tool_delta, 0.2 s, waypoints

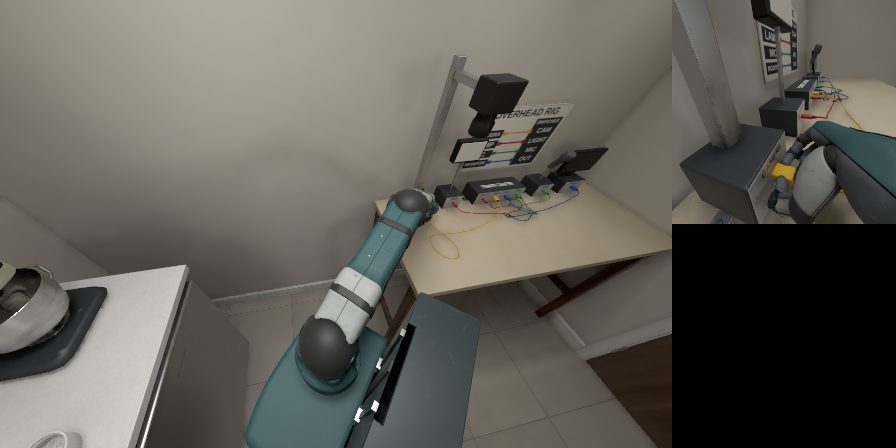R 410 733 797, -14 71 69, 98 0 21, 7, tips 15 31 107, 18 61 109, 7 45 62. Base. Head -59 47. Camera 1629, 0 73 69, 100 0 0

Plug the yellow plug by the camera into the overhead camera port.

R500500500500500500493t502514493i503484491m500500500
